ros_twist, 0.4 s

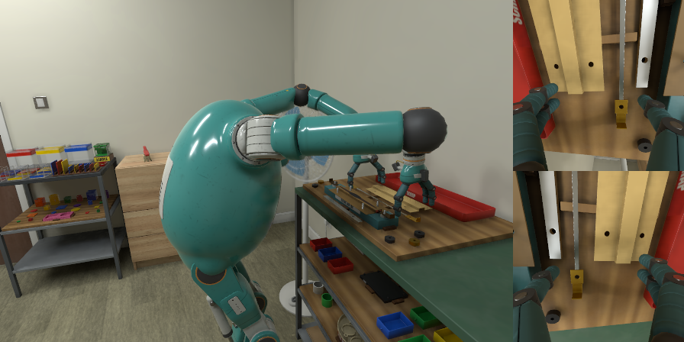R 540 -210 895, 13 1 -99, 99 10 13, 111, tips 0 -64 146, 12 64 147, -12 64 147. L 545 44 895, 13 -2 -99, -98 14 -13, 111, tips 0 65 145, 12 -63 146, -12 -64 146. Base. Camera -149 -908 1280, 24 93 -28, 96 -26 -4

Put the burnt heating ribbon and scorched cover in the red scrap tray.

right_twist: {linear: {x: 0.001, y: 0.000, z: 0.017}, angular: {x: 0.00, y: 0.00, z: 0.00}}
right_gripper: {position: 0.102}
right_thumb: {thumb_x: 0.000, thumb_y: 0.020, thumb_z: 0.000}
right_index: {index_x: 0.000, index_y: -0.019, index_z: -0.001}
right_middle: {middle_x: 0.000, middle_y: -0.021, middle_z: 0.000}
left_twist: {linear: {x: 0.000, y: 0.000, z: 0.016}, angular: {x: 0.00, y: 0.00, z: 0.00}}
left_gripper: {position: 0.100}
left_thumb: {thumb_x: 0.000, thumb_y: -0.022, thumb_z: 0.000}
left_index: {index_x: 0.000, index_y: 0.023, index_z: 0.000}
left_middle: {middle_x: 0.000, middle_y: 0.022, middle_z: 0.001}
cmd_vel: {linear: {x: 0.000, y: 0.000}, angular: {z: 0.000}}
